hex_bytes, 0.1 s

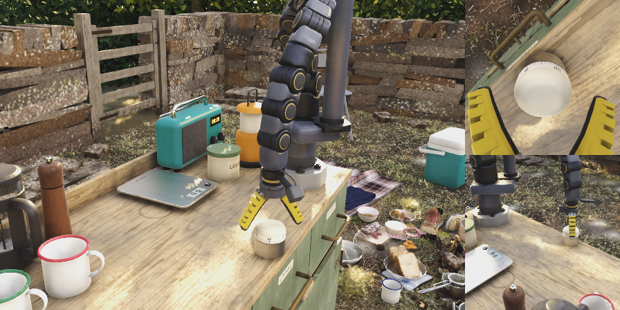R 81 434 817, 0 100 -1, -97 0 -25, 78. Camera 500, 0 34 94, 100 -1 0

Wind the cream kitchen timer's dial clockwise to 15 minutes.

8037FD734800800800000
